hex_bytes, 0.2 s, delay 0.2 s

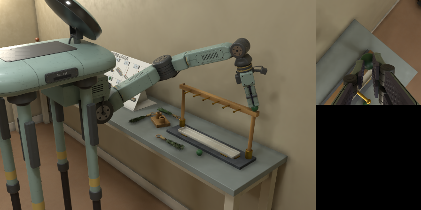R 412 598 1426, 31 95 -4, -15 1 -99, 13. Base. Camera 892, 0 40 92, 100 -1 0

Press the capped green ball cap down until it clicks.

7F87FE83B800800800E44800800800
